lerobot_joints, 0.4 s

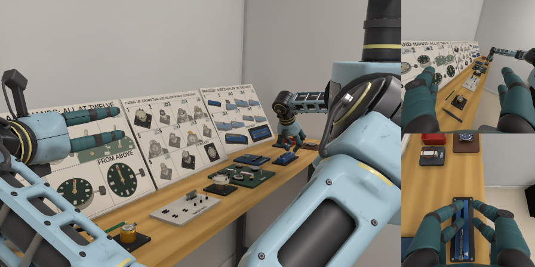R joints 109 115 -114 90 -133 81 -2, 220 -762 59, -16 -55 -82, -96 28 0, 13, tips 19 -14 131, 19 15 131, -19 15 131, -19 -14 131. L joints 34 41 -6 90 -55 83 -137, 507 191 280, 10 -99 -7, -97 -11 22, 112, tips 19 66 131, 19 -66 131, -19 -66 131, -19 66 131. Torso joints 712. Base. Camera 152 664 397, 29 -93 -21, -95 -30 1
{"right_j1.pos": 109.5, "right_j2.pos": 114.9, "right_j3.pos": -114.1, "right_j4.pos": 89.5, "right_j5.pos": -133.1, "right_j6.pos": 80.8, "right_j7.pos": -1.7, "right_grip.pos": 11, "right_thumb_x.pos": 18.6, "right_thumb_y.pos": -14.3, "right_thumb_z.pos": 131.3, "right_index_x.pos": 18.6, "right_index_y.pos": 14.5, "right_index_z.pos": 131.3, "right_middle_x.pos": -18.6, "right_middle_y.pos": 14.6, "right_middle_z.pos": 131.5, "right_ring_x.pos": -18.6, "right_ring_y.pos": -14.4, "right_ring_z.pos": 131.2, "left_j1.pos": 33.8, "left_j2.pos": 41.2, "left_j3.pos": -5.6, "left_j4.pos": 89.8, "left_j5.pos": -55.1, "left_j6.pos": 83.1, "left_j7.pos": -136.9, "left_grip.pos": 100, "left_thumb_x.pos": 18.6, "left_thumb_y.pos": 66.1, "left_thumb_z.pos": 131.0, "left_index_x.pos": 18.6, "left_index_y.pos": -66.1, "left_index_z.pos": 131.0, "left_middle_x.pos": -18.6, "left_middle_y.pos": -66.1, "left_middle_z.pos": 131.0, "left_ring_x.pos": -18.6, "left_ring_y.pos": 66.1, "left_ring_z.pos": 131.0, "t1.pos": 711.8, "forward.pos": 0.0, "left.pos": 0.0, "turn_left.pos": 0.0}

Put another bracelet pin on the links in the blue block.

{"right_j1.pos": 111.3, "right_j2.pos": 115.9, "right_j3.pos": -106.1, "right_j4.pos": 101.9, "right_j5.pos": -131.1, "right_j6.pos": 95.7, "right_j7.pos": 0.4, "right_grip.pos": 12, "right_thumb_x.pos": 18.6, "right_thumb_y.pos": -13.8, "right_thumb_z.pos": 131.2, "right_index_x.pos": 18.6, "right_index_y.pos": 14.8, "right_index_z.pos": 131.4, "right_middle_x.pos": -18.6, "right_middle_y.pos": 15.0, "right_middle_z.pos": 131.6, "right_ring_x.pos": -18.6, "right_ring_y.pos": -15.0, "right_ring_z.pos": 131.6, "left_j1.pos": 33.7, "left_j2.pos": 41.2, "left_j3.pos": -5.6, "left_j4.pos": 89.7, "left_j5.pos": -55.1, "left_j6.pos": 83.2, "left_j7.pos": -137.0, "left_grip.pos": 100, "left_thumb_x.pos": 18.6, "left_thumb_y.pos": 66.1, "left_thumb_z.pos": 131.0, "left_index_x.pos": 18.6, "left_index_y.pos": -66.2, "left_index_z.pos": 131.0, "left_middle_x.pos": -18.6, "left_middle_y.pos": -66.2, "left_middle_z.pos": 131.0, "left_ring_x.pos": -18.6, "left_ring_y.pos": 66.2, "left_ring_z.pos": 131.0, "t1.pos": 712.2, "forward.pos": 0.0, "left.pos": 0.1, "turn_left.pos": 0.0}
